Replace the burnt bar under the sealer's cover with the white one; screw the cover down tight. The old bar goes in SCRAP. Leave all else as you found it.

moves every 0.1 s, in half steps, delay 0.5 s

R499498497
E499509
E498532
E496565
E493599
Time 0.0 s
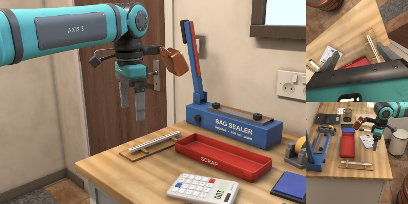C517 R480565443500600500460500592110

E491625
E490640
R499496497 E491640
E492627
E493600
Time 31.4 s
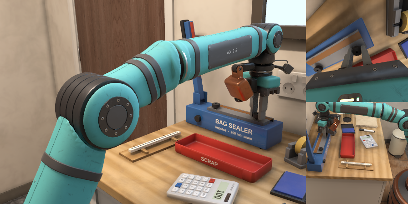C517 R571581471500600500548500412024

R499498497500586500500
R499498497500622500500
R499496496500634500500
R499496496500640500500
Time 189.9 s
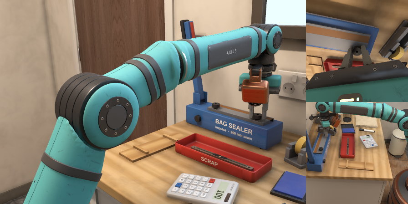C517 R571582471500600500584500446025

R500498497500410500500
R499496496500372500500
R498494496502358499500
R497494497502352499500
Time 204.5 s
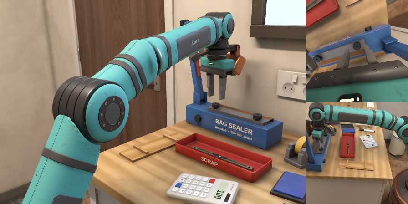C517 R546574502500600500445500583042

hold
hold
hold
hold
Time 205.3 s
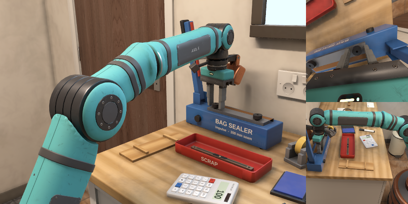C517 R546582502500600500445500583042

hold
hold
R499498497500510500500
R499498497500522500500
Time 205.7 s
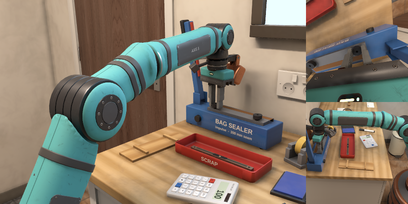C517 R546582502500600500445500583025

R499498497500532500500
R498498496500538500500
R496498498500538500500
R496498498500540500500
R499496497500496500500
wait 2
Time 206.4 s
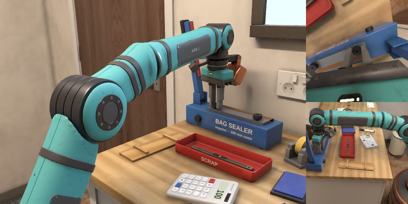C517 R546582502500600500454500589024

hold
hold
R499496497500494500518
hold
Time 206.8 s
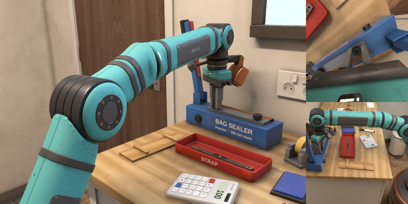C517 R546582502500600500465500594024

hold
hold
R499494497
R499480497
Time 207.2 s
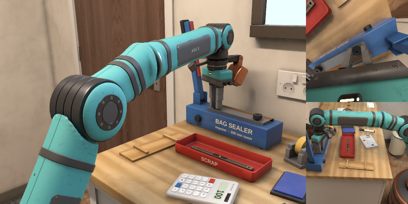C517 R546582502500600500460500592034

R499460497
R499434497
R496414494
R489398482
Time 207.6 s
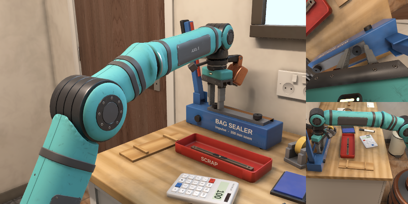C517 R546582502500600500459500591042

R476392465500500500538
R459398441
R443412423
R437430416
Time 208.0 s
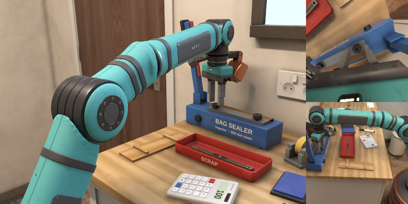C517 R546576502500600500458500591042

R441446418
R452460432
R462472448
R476482467
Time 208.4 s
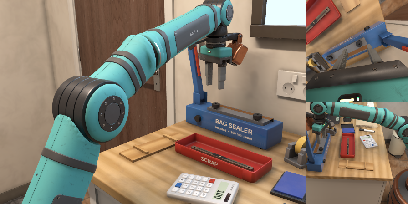C517 R541559495500600500458500591080

R487490481
hold
hold
hold
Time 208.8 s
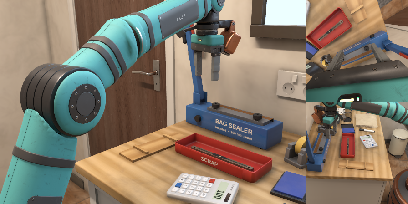C517 R533552485500600500458500591080

hold
hold
hold
hold
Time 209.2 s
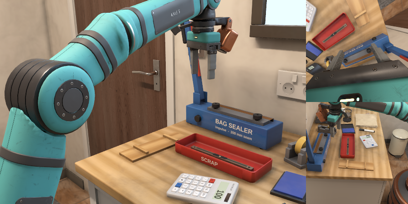C517 R531551482500600500458500591080

hold
hold
hold
hold
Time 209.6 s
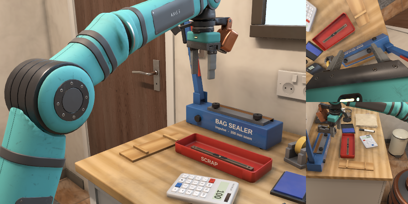C517 R531551482500600500458500591080

hold
hold
hold
hold
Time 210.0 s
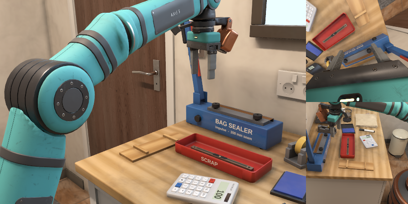C517 R531551482500600500458500591080

done
